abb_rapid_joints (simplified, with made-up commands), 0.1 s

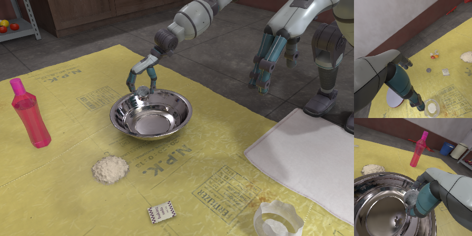R joints 47 51 -14 72 39 -28 40, 741 -657 169, 15 14 -98, 86 -51 6, 54, tips 21 20 153, 30 94 155, 5 94 154. L joints 79 1 -27 108 -2 -103 26, 832 -15 541, 0 0 -100, -100 0 0, 119, tips 21 14 152, 30 -130 154, 6 -130 154. Torso joints 68. Camera 1333 205 802, -54 -58 -61, -73 69 0
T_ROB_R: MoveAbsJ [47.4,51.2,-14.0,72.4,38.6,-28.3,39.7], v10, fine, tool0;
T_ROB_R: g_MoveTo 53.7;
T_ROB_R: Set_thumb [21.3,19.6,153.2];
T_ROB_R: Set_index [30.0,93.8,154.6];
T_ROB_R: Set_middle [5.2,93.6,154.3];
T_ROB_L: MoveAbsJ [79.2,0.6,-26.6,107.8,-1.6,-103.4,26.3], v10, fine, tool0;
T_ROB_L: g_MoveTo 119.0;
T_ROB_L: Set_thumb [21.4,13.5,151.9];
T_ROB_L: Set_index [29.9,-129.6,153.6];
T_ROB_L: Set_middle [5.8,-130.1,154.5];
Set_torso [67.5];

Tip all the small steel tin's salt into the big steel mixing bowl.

T_ROB_R: MoveAbsJ [47.2,50.8,-13.0,71.9,32.9,-30.1,40.6], v150, fine, tool0;
T_ROB_R: g_MoveTo 38.7;
T_ROB_R: Set_thumb [22.6,38.3,150.3];
T_ROB_R: Set_index [29.1,81.3,152.5];
T_ROB_R: Set_middle [5.5,86.1,152.4];
